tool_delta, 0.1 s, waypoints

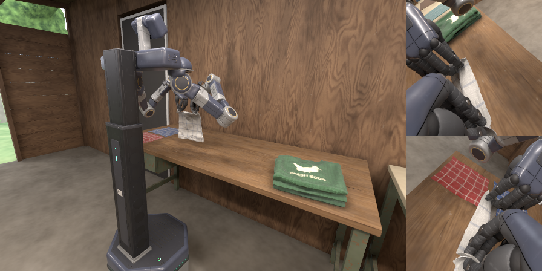R -52 182 1284, -8 99 -11, -79 0 61, 0, tips 16 41 123, 21 56 125, 4 56 125, -13 52 122, -28 54 109. L -164 182 1372, -8 99 -11, -79 0 62, 0, tips 13 -35 125, 21 -48 125, 4 -48 126, -13 -47 122, -28 -49 110. Base. Camera 1243, 1 26 97, 100 -2 0

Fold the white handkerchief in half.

R490499516t500506498i500496499m500499499r500500500l500501500 L490501517500500500500t502483494i499506497m500504498r500499500l500500500 B499500500
